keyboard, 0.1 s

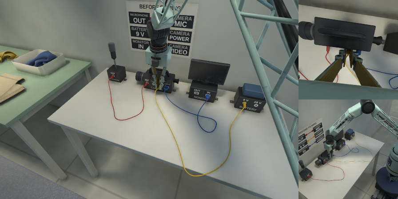R 45 562 779, 3 100 7, 93 0 -37, 11. Base. Camera 631, -2 66 75, 100 3 0

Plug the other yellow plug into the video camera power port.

> z19
